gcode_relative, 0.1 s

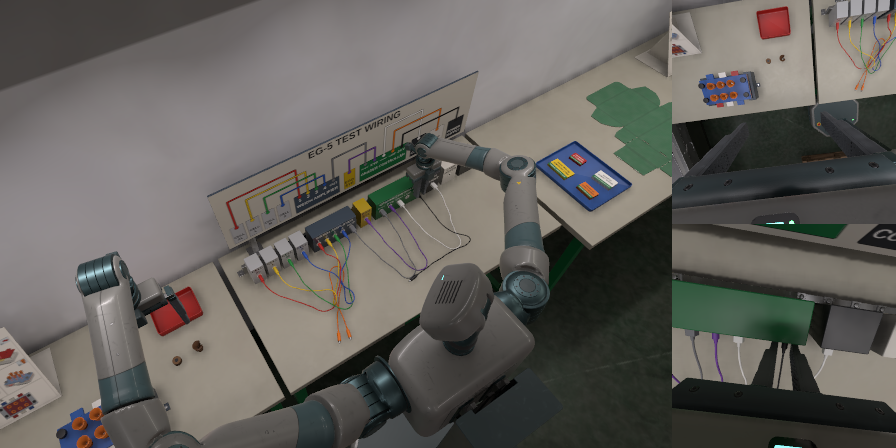R 698 -457 70, 0 0 -100, -1 -100 0, 21. L 429 551 542, 0 0 -100, 0 -100 0, 128. Base. Camera -138 386 1513, 50 -28 -82, -53 -85 -4

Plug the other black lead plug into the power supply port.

T1 G91 G1 X-21.0 Y0.0 Z5.2 A0.0 B-0.1 C4.6 S25.3
